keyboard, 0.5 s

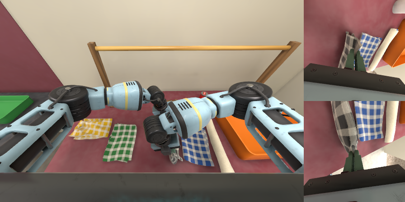R 96 500 175, 42 91 -1, 91 -42 -2, 3. L 104 499 349, 43 90 -2, 90 -43 -3, 4. Base. Head 0 45. Camera 1431, 0 70 71, 100 0 0

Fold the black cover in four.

R> a35 f31 l3 x3 L> a34 f31 l3 z2
